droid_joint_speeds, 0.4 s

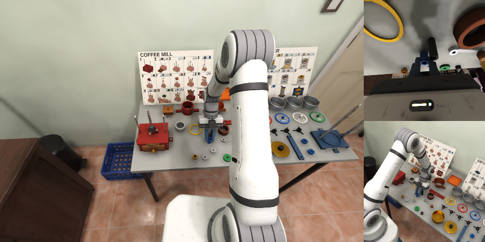R joints -8 44 108 0 57 0, 462 56 31, -48 -7 -87, 14 -99 0, 20. Torso joints 485. Base. Camera 0 156 731, 63 5 -78, 8 -100 0

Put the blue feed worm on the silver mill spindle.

[-0.17, -0.29, -0.01, 0.09, 0.30, 0.11, 0.91, 0.000, 0.000, 0.000, 0.000]
